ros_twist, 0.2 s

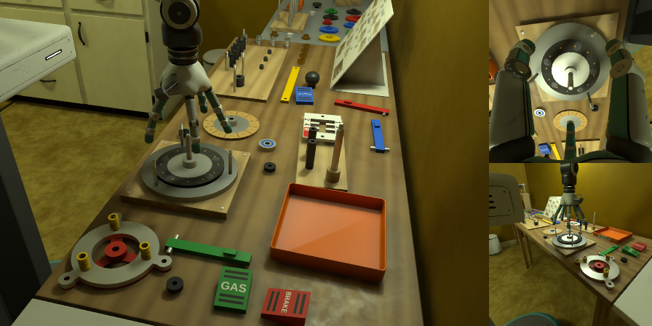R 458 148 145, 0 0 -100, -54 84 0, 158, tips 0 -91 146, 86 -28 147, 53 72 147, -52 73 147, -83 -27 149. Camera 787 -616 613, -21 80 -56, 96 27 2

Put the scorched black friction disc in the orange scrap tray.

twist: {linear: {x: 0.000, y: 0.000, z: 0.000}, angular: {x: 0.00, y: 0.00, z: 0.00}}
gripper: {position: 0.158}
thumb: {thumb_x: 0.000, thumb_y: 0.000, thumb_z: 0.000}
index: {index_x: 0.000, index_y: 0.000, index_z: 0.000}
middle: {middle_x: 0.000, middle_y: 0.000, middle_z: 0.000}
ring: {ring_x: 0.000, ring_y: 0.000, ring_z: 0.000}
little: {little_x: 0.000, little_y: 0.000, little_z: 0.000}
